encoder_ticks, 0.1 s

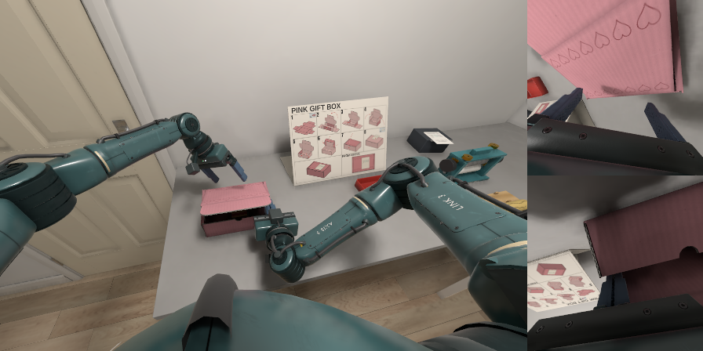R joints 70 27 -124 114 -21 -96 124, 472 -104 88, 97 -2 -22, 3 100 5, 2. L joints 80 13 -88 55 105 -71 6, 573 6 125, -6 -43 -90, 50 77 -40, 110. Torso joints 472. Base. Head -11 43. Camera 110 -16 555, 72 -14 -68, -20 -98 0
2841,2356,634,3345,1812,958,3454,2,2960,2199,1044,2677,3241,1245,2118,110,472,0,0,2048,1918,2538

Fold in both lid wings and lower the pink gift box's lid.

2841,2355,638,3343,1827,962,3451,0,2932,2167,1035,2670,3214,1279,2136,110,472,0,0,2048,1918,2538
